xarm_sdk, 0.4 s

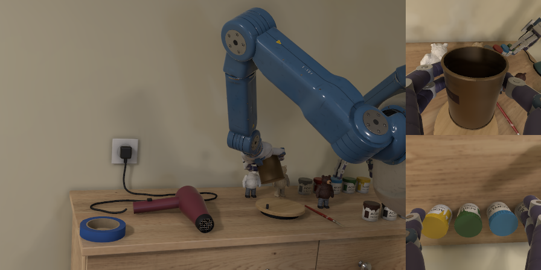R 659 -225 82, 0 0 -100, 0 100 0, 126, tips 0 -75 146, 12 74 147, -12 74 147. L 578 175 149, 62 -66 -42, -52 -75 41, 68, tips 0 43 145, 12 -42 147, -12 -42 147. Camera -707 858 467, 93 -33 -17, -33 -94 8
right.set_servo_cartesian([658.8, -224.9, 81.5, 180.0, -0.2, 180.0])
right.set_gripper_position(850)
right.move_thumb(0.0, -74.9, 145.6)
right.move_index(11.5, 73.6, 146.7)
right.move_middle(-11.5, 73.6, 146.7)
left.set_servo_cartesian([577.6, 175.1, 149.3, 135.5, -54.2, 3.8])
left.set_gripper_position(459)
left.move_thumb(0.0, 43.5, 145.3)
left.move_index(11.5, -41.7, 146.8)
left.move_middle(-11.5, -41.7, 146.8)

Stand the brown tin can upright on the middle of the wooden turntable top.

right.set_servo_cartesian([658.9, -224.8, 81.6, 180.0, -0.1, 180.0])
left.set_servo_cartesian([552.0, 155.6, 137.6, 142.5, -67.9, -12.8])
left.set_gripper_position(357)
left.move_thumb(0.0, 35.6, 144.6)
left.move_index(11.5, -35.3, 146.6)
left.move_middle(-11.5, -35.2, 146.5)
